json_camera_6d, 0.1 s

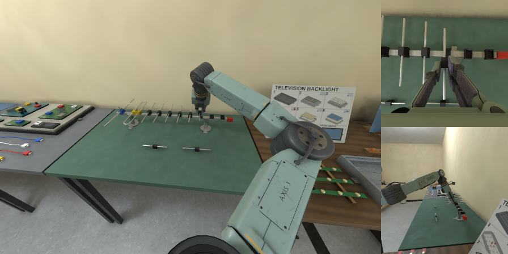R 52 -88 693, 3 43 90, 100 5 -6, 15. Base. Camera 505, 0 -79 -61
{"arm": {"position": [0.052, -0.088, 0.693], "rotation": [0.072, -0.902, 0.425, 0.997, 0.050, -0.062], "gripper": 0.015}, "base": [0.000, 0.000, 0.000]}

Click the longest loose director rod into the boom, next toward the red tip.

{"arm": {"position": [0.059, -0.084, 0.701], "rotation": [0.082, -0.905, 0.417, 0.996, 0.057, -0.073], "gripper": 0.000}, "base": [0.000, 0.000, 0.000]}
